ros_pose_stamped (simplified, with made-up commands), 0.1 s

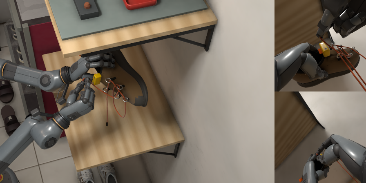R 558 -107 338, 55 81 19, 71 -58 41, 0, tips 14 38 123, 24 53 124, 6 45 63, -14 42 57. L 655 -58 305, 94 -27 -18, -19 0 -98, 58, tips 17 -9 124, 27 -81 125, 6 -85 125, -16 -88 121. Camera 323 -1005 1558, 25 53 -81, 93 -36 5
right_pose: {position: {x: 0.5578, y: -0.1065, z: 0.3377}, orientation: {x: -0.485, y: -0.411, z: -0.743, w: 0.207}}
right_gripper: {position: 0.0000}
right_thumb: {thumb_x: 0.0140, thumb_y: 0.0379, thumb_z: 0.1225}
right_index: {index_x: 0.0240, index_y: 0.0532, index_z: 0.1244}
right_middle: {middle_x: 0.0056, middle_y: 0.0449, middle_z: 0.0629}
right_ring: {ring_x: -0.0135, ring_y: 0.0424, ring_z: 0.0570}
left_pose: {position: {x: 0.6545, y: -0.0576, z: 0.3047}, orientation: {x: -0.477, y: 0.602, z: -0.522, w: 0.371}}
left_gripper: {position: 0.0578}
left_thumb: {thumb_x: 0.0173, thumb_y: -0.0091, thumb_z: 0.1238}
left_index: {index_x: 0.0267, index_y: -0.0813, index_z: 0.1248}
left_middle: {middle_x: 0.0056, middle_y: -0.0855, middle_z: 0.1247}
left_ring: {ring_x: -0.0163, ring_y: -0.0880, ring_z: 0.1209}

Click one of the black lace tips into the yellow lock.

right_pose: {position: {x: 0.5609, y: -0.1059, z: 0.3376}, orientation: {x: -0.485, y: -0.411, z: -0.743, w: 0.207}}
right_gripper: {position: 0.0003}
right_thumb: {thumb_x: 0.0181, thumb_y: 0.0512, thumb_z: 0.1179}
right_index: {index_x: 0.0231, index_y: 0.0388, index_z: 0.1179}
right_ring: {ring_x: -0.0133, ring_y: 0.0417, ring_z: 0.0576}
left_pose: {position: {x: 0.6537, y: -0.0575, z: 0.3061}, orientation: {x: -0.476, y: 0.600, z: -0.525, w: 0.372}}
left_gripper: {position: 0.0427}
left_thumb: {thumb_x: 0.0233, thumb_y: -0.0601, thumb_z: 0.1078}
left_index: {index_x: 0.0267, index_y: -0.0537, index_z: 0.1189}
left_middle: {middle_x: 0.0056, middle_y: -0.0705, middle_z: 0.1222}
left_ring: {ring_x: -0.0223, ring_y: -0.0823, ring_z: 0.1208}
